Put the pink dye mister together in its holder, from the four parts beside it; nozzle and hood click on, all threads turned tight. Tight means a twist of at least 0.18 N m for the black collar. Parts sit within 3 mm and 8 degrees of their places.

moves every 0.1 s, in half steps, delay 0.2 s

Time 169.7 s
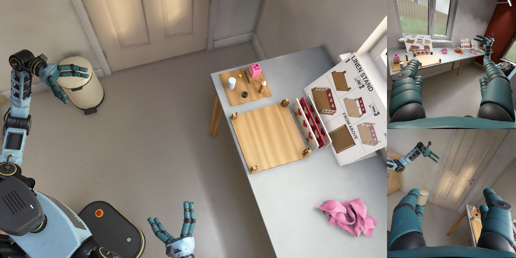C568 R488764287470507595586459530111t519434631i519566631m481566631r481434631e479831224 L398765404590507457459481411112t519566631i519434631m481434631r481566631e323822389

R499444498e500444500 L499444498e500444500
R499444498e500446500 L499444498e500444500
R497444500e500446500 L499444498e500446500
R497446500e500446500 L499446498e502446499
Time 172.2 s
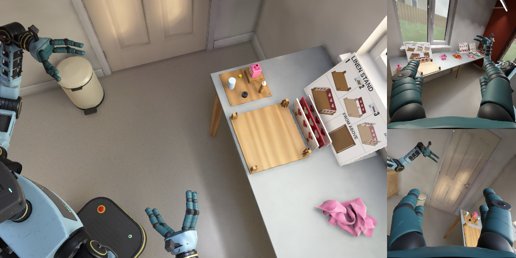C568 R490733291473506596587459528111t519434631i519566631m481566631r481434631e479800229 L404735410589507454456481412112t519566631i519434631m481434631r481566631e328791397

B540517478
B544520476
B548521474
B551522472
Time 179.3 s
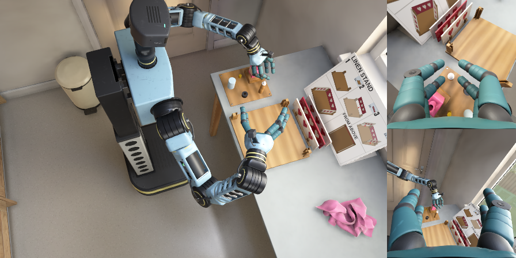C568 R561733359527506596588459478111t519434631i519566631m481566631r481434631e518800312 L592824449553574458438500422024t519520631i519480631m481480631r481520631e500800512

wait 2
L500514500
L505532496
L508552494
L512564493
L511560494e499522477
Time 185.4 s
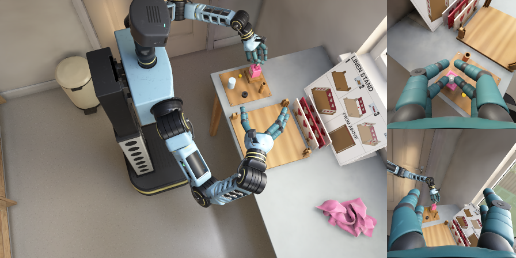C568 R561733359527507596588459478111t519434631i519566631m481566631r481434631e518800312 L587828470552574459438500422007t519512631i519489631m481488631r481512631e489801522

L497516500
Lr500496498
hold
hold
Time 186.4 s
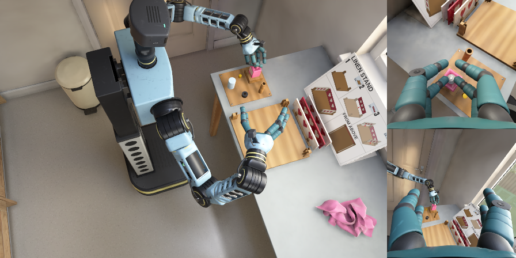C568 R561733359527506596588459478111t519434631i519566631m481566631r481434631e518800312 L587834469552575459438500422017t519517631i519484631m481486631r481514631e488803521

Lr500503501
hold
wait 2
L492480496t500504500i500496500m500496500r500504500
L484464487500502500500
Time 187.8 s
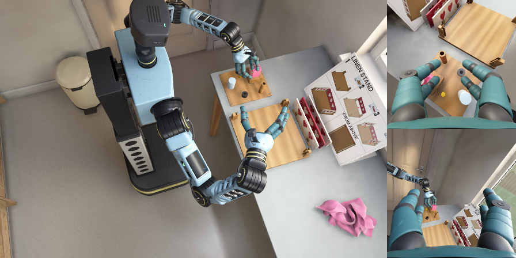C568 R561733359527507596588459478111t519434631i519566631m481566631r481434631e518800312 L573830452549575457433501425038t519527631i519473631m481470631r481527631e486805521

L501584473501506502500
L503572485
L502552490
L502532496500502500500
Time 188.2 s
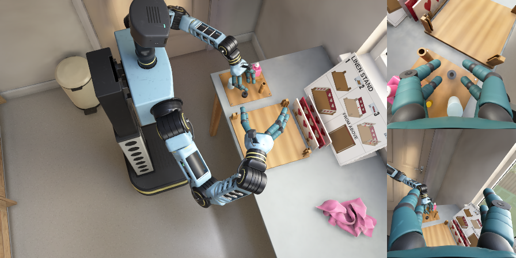C568 R561733359527507596588459478111t519434631i519566631m481566631r481434631e518800312 L572843444547576455431500428038t519527631i519473631m481473631r481527631e486810516

hold
L500506500
L498502501
hold
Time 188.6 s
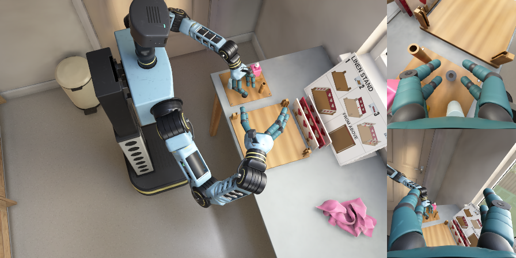C568 R561733359527506596588459478111t519434631i519566631m481566631r481434631e518800312 L572848443546577455430500429038t519527631i519473631m481473631r481527631e486811515

hold
L500512500
L503526497
L505542493
L506550492
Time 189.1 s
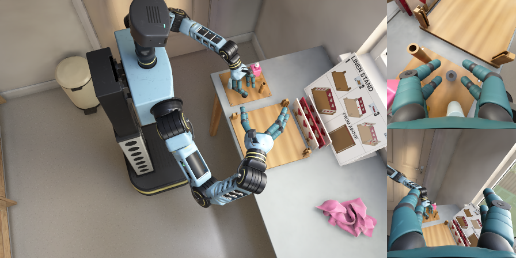C568 R561733359527506596588459478111t519434631i519566631m481566631r481434631e518800312 L573849443546577455430500429038t519527631i519473631m481473631r481527631e486811514

L505548493
L505538496
L503526497
L502516499
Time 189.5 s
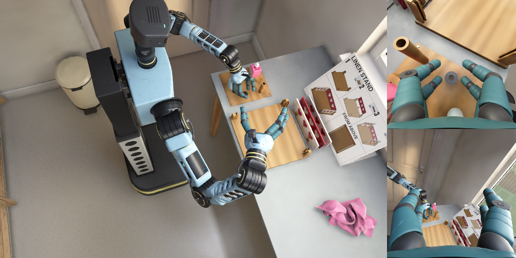C568 R561733359527507596588459478111t519434631i519566631m481566631r481434631e518800312 L574856442546577455430500429038t519527631i519473631m481473631r481527631e486813512

hold
hold
hold
Lt500495500i500505500m500505500r500495500
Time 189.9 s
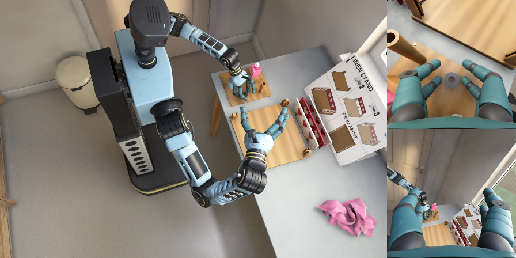C568 R561733359527507596588459478111t519434631i519566631m481566631r481434631e518800312 L575860442546577455430500429038t519527631i519473631m481473631r481527631e487814510

hold
Lt500495500i500505500m500505500r500495500
Lt500497499i500505499m500505499r500495499
Lt500491497i500514495m500514495r500486495
Lt500486495i500521492m500522492r500478492
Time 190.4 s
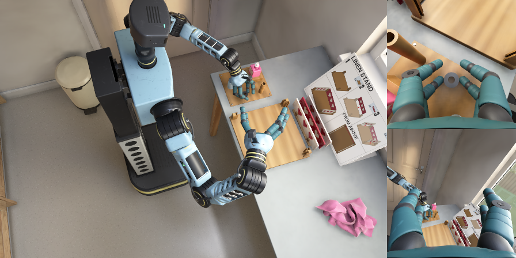C568 R561733359527506596588459478111t519434631i519566631m481566631r481434631e518800312 L575860442546577455430500429029t519522631i519477631m481477631r481523631e487814510

L497494500t500490496i500516494m500519493r500481493
L494476502t500506503i500491504m500500501r500500501
L494452505i500485506m500499501
L491420508e501484517
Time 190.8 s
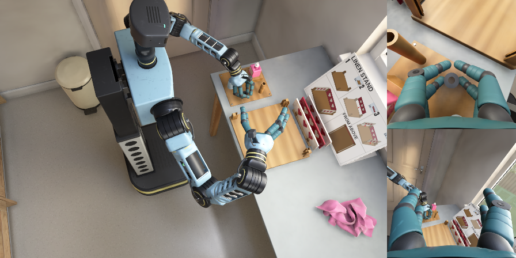C568 R561733359527506596588459478111t519434631i519566631m481566631r481434631e518800312 L575860442546577455430500429000t519510627i519494625m481480630r481521630e487814510

L489396512
L488380510r500498500
L489374515m500502500
L495378525
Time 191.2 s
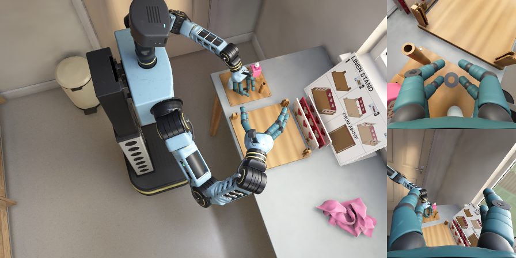C568 R561733359527506596588459478111t519434631i519566631m481566631r481434631e518800312 L574849442546576455430500429023t519520631i519480631m481478632r481522631e487812513

L506386539r500497500
L525414562m500503499
L543442581r500497499
L556470594
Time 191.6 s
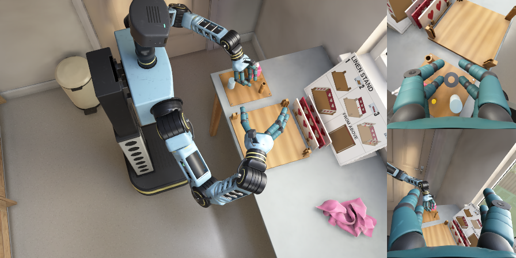C568 R561733359527506596588459478111t519434631i519566631m481566631r481434631e518800312 L573830446546576455430501428024t519520631i519480631m481478632r481522632e489806517

L560488598m500503499
L554512588r500497499
L543530571m500504499
L527540545
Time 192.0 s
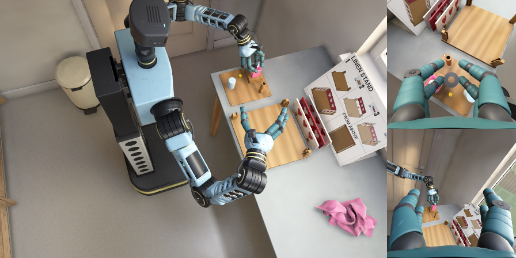C568 R561733359527506596588459478111t519434631i519566631m481566631r481434631e518800312 L581823459546577455430500429024t519520631i519480631m481478632r481522632e491800521

L513542525r500496499
L503534510
L498526504
L498516501m500504499
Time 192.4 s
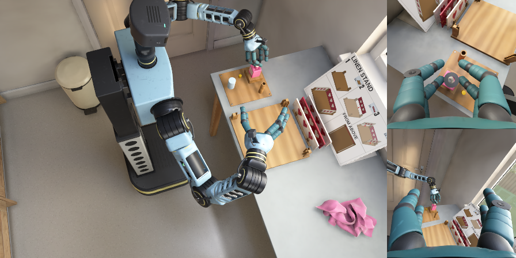C568 R561733359527507596588459478111t519434631i519566631m481566631r481434631e518800312 L587829468546577455430500429024t519520631i519480631m481478631r481521632e491800520

Lm500505498r500496498
hold
hold
hold
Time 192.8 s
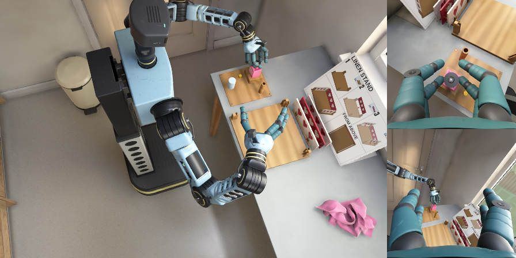C568 R561733359527506596588459478111t519434631i519566631m481566631r481434631e518800312 L587832469546577455430500429024t519520631i519480631m481478631r481521631e491801520

Lr500495499
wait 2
L497500503m500505499
L497502503
L498506501r500494499
L498508501
L498510501
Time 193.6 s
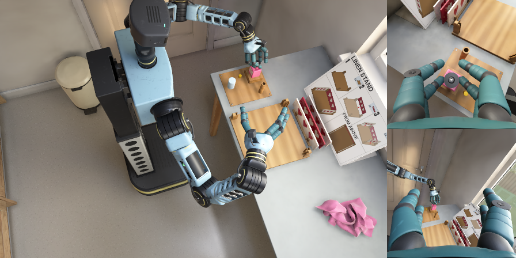C568 R561733359527506596588459478111t519434631i519566631m481566631r481434631e518800312 L587833469546577455430500429024t519520631i519480631m481479631r481521631e491801520

L497512500e496512493
L496512501
L496510501m500506499
L497508503
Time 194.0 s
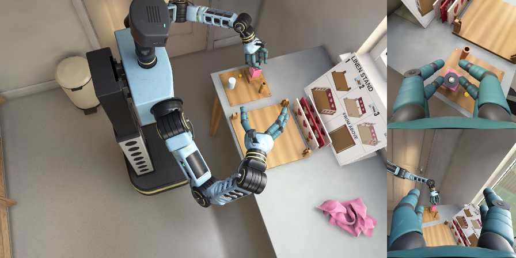C568 R561733359527507596588459478111t519434631i519566631m481566631r481434631e518800312 L587834469546576455430500429024t519520631i519480631m481479631r481521631e491802520

L498506501r500494499
hold
hold
hold
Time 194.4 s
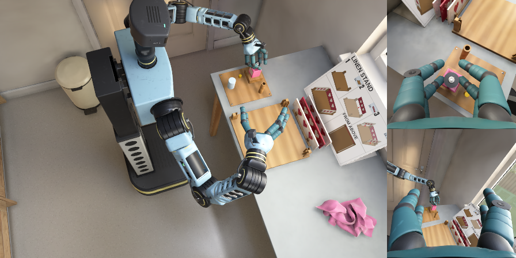C568 R561733359527506596588459478111t519434631i519566631m481566631r481434631e518800312 L587836469546576455430500429024t519520631i519480631m481479631r481521631e490803519

Lt500506500i500495500m500501499r500499499
Lt500513500i500487500m500492499r500508499
Li500488500m500490499r500510499
Lm500489500r500511500
Lr500507500
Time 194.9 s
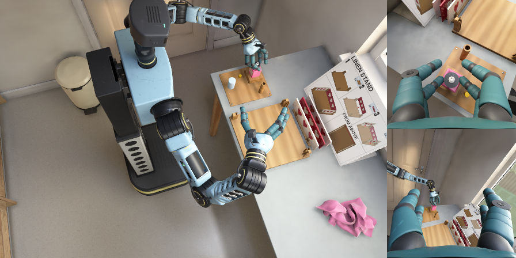C568 R561733359527506596588459478111t519434631i519566631m481566631r481434631e518800312 L587836469546577455430500429040t519529632i519473631m481476631r481524631e490803519

hold
hold
hold
L497498503507500505500t500495500i500505500m500505501r500495501
L497500503513500513500t500492499i500512498m500511499r500489499
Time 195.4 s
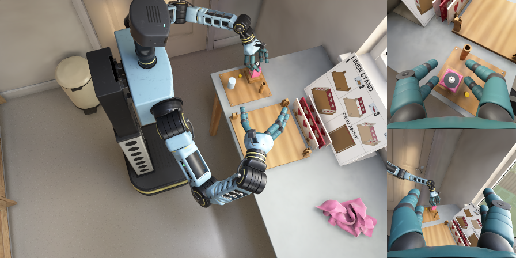C568 R561733359527506596588459478111t519434631i519566631m481566631r481434631e518800312 L587836469546577455430500429050t519533631i519467631m481467631r481533631e490803519

L496500501525500524500t500496500i500504500m500504500r500496500
L494502502532498533500t500490498i500514497m500514497r500486497
L494502502536488543500t500501500i500498500m500498500r500502500
L495502504535472552500
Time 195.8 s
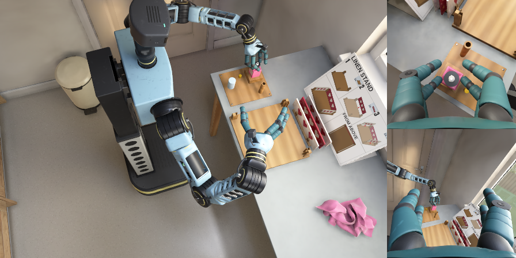C568 R561733359527507596588459478111t519434631i519566631m481566631r481434631e518800312 L587837469539583461430500429037t519527631i519474631m481474631r481526631e493801518

L495502504531446557500
L494500505527420555500i500496501r500503501
L493500504522392549500
L494500502518370537500
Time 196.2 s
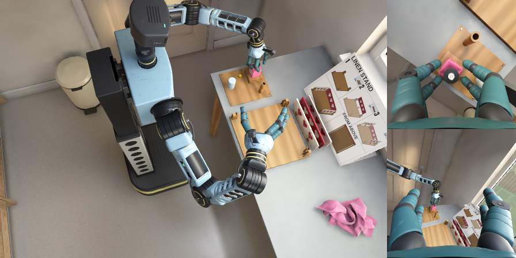C568 R561733359527507596588459478111t519434631i519566631m481566631r481434631e518800312 L586838470518597482445495417038t519528631i519473630m481473631r481527630e504794510

L496500501512356527500
L496500501508352516500e517502455
L496500501505350509500
L496500501501350504500
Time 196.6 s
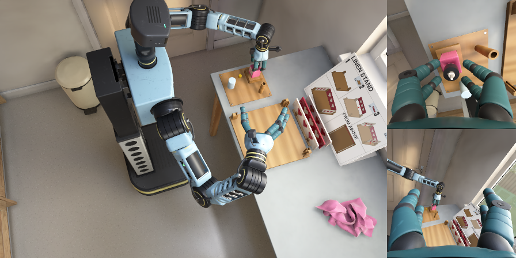C568 R561733359527507596588459478111t519434631i519566631m481566631r481434631e518800312 L585838471502600498513497401040t519528631i519472631m481472631r481528631e512790500

L496500501500350500500
L497500503500350500500
L497498500500350500500
L497498500500350500500
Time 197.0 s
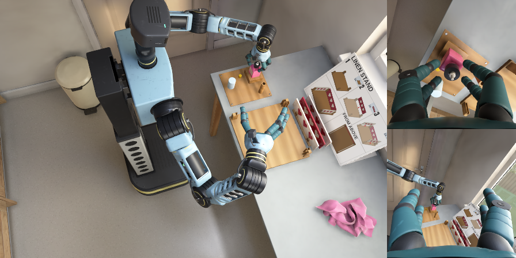C568 R561733359527507596588459478111t519434631i519566631m481566631r481434631e518800312 L585838471500600500583499444040t519528631i519472631m481472631r481528631e513792496

L496500501500350500500
L497500503499350498500e502502496
L498500501497350500500
L498498501497350500500
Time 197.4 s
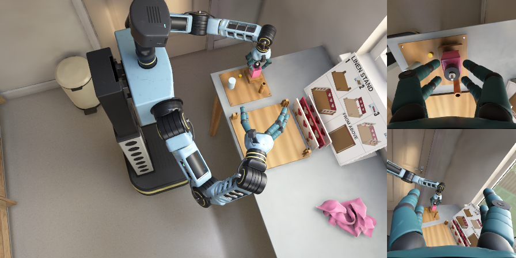C568 R561733359527506596588459478111t519434631i519566631m481566631r481434631e518800312 L585838471500600500597500524040t519528631i519472631m481472631r481528631e513794495

L497498500498350501500e503494497
L496498501498350501500
L497498503500350500500e503494500
L497500503500350500500
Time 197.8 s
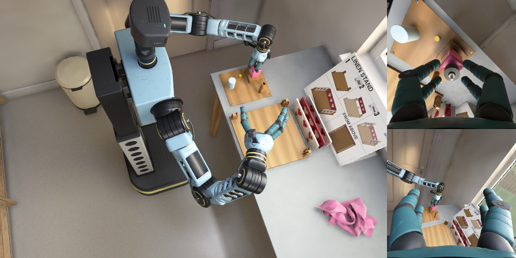C568 R561733359527506596588459478111t519434631i519566631m481566631r481434631e518800312 L585838471501600500547500588040t519528631i519472631m481472631r481528631e512794494

L497500503500350500500
L497500500497356500500
L497498500497384500500
L497498503500420500500
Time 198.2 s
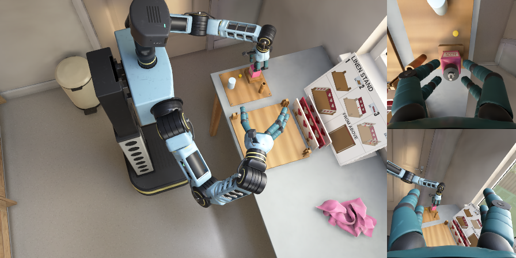C568 R561733359527506596588459478111t519434631i519566631m481566631r481434631e518800312 L585838471500600500466500594040t519528631i519472631m481472631r481528631e513794494

L497498503500454500500
hold
hold
hold
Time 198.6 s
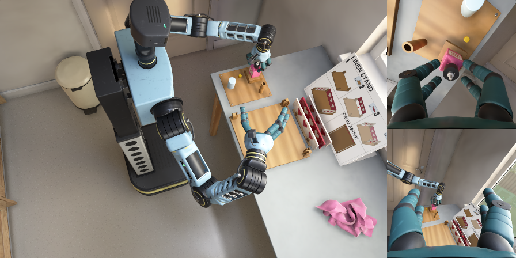C568 R561733359527506596588459478111t519434631i519566631m481566631r481434631e518800312 L585838471500600500429500570040t519528631i519472631m481472631r481528631e512796492

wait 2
Lt500495500i500505500m500504500r500495500
hold
Lt500495500i500505500m500504500r500495500
Lt500495500i500505500m500504500r500495500
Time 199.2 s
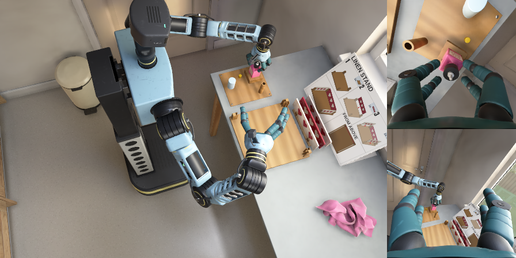C568 R561733359527506596588459478111t519434631i519566631m481566631r481434631e518800312 L585838471500600500427500569038t519527631i519473631m481472631r481527631e512796492

Lt500495500i500505500m500504500r500495500
Lt500495500i500505500m500504500r500495500
Lt500495500i500505500m500504500r500495500
Lt500495500i500505500m500504500r500495500
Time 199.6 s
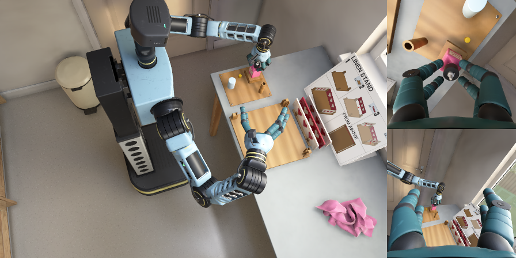C568 R561733359527506596588459478111t519434631i519566631m481566631r481434631e518800312 L585838471500600500427500569025t519520631i519479631m481478631r481521631e512796492

Lt500495500i500505500m500504500r500495500
Lt500495500i500505500m500504500r500495500
Lt500496500i500505500m500504500r500495500
Li500504500m500504500
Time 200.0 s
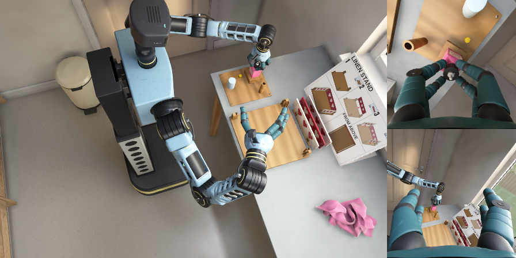C568 R561733359527506596588459478111t519434631i519566631m481566631r481434631e518800312 L585838471500600500427500569013t519514631i519484631m481482631r481515631e512796492

Lm500504500
Li500501500m500504500r500499500
Li500502499m500501500r500498499
Lt500492497i500512495m500510496r500487495
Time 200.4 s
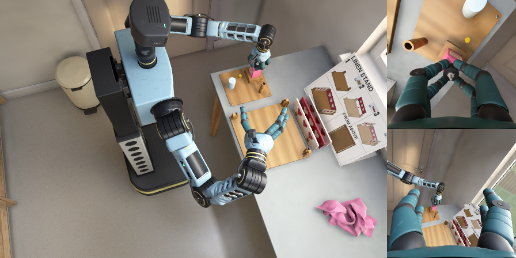C568 R561733359527506596588459478111t519434631i519566631m481566631r481434631e518800312 L585838471500600500427500569006t519511631i519488631m481486631r481512631e512796492

L496500501500524500500t500487494i500521490m500519491r500479490
L496500501500568500500t500488494r500480490
L497500500500606500500t500493497i500514493m500512495r500486493
L497500503500630500500t500496498i500510495m500507497r500489495
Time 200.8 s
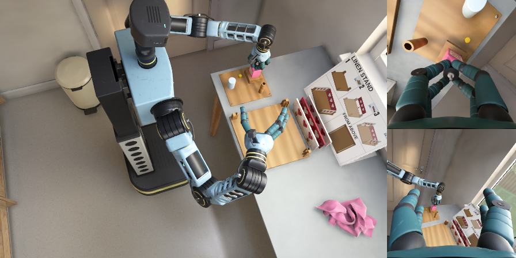C568 R561733359527506596588459478111t519434631i519566631m481566631r481434631e518800312 L585838471500600500429500571000t519507630i519492630m481490630r481508630e512796492

L497500503500640500500t499498499i500508496m500505497r500492496
L497500503500642500500t499499499i500506497m500503498r500494497
L496500501500644500500t499499500i500505498m500502499r500495498
L497500503502644499500i500506498m500503499r500493498
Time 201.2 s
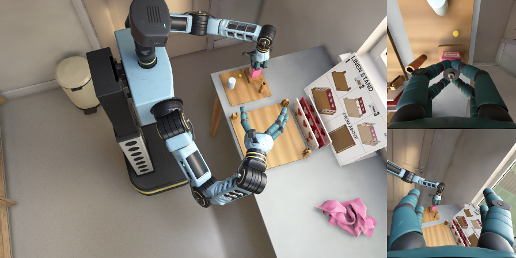C568 R561733359527506596588459478111t519434631i519566631m481566631r481434631e518800312 L585839471500600500486500599000t519506629i519492630m481491630r481508630e513793495

L497500500502644499500t500496498i500509496m500507497r500490495e502490506
L497500500500644500500t500496498
L496500501500644500500t500497499i500508497m500505498r500492496
L497500503500644500500i500507497
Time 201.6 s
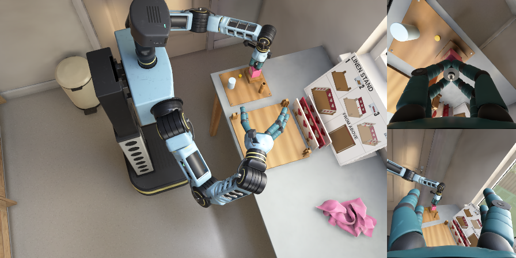C568 R561733359527506596588459478111t519434631i519566631m481566631r481434631e518800312 L585839471501600500561500579000t519507630i519492630m481490629r481509631e513791497

L497500503502644499500i500508496m500506498r500491496
L497500503502644499500
L496500501500644500500
L497500503500644500500i500507497m500504498r500492497
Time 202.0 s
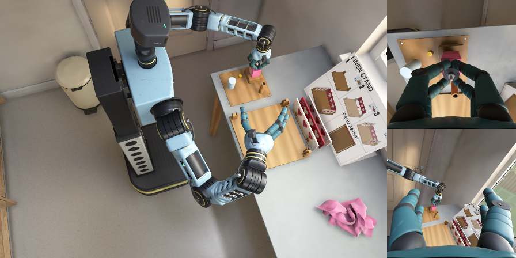C568 R561733359527506596588459478111t519434631i519566631m481566631r481434631e518800312 L585839471500600500599500511000t519507630i519492630m481490629r481509630e513789498

L497500503500644500500
L497500503500644500500t499498499i500506497r500493497
L498500501500644500500e502492499
L496500501500644500500
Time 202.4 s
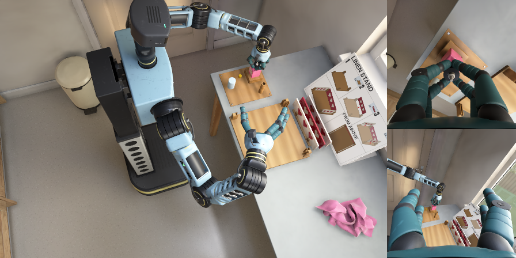C568 R561733359527506596588459478111t519434631i519566631m481566631r481434631e518800312 L585839471500600500577500436000t519507630i519492630m481491629r481509630e514786500

L496500501502644499500i500507497r500492497
L497500503502644499500t500497499i500508497m500506498r500491496
L497500503500644500500i500509497r500490496
L497500503500644500500t500496498i500509496
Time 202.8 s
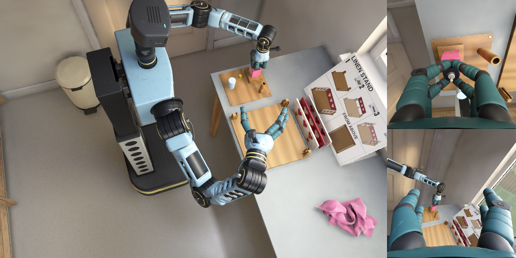C568 R561733359527506596588459478111t519434631i519566631m481566631r481434631e518800312 L585839471500600500507500400000t519507630i519492630m481490629r481509630e514785500

L497500503500644500500
L498500501500644500500t499497499i500508497m500505498r500491497
L498500501500644500500i500507497r500492497
L497500503500644500500
